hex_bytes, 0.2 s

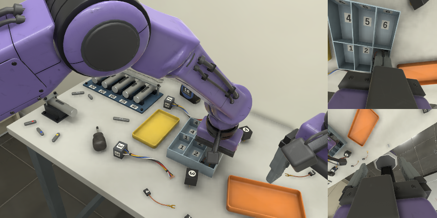R 231 328 217, 0 100 0, 58 0 -82, 94. L 167 525 452, 7 99 13, 87 0 -50, 6. Base. Camera 544, 5 63 77, 100 -8 0

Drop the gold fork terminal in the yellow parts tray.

8008008008008008000007FF807801800800800E9B800800800
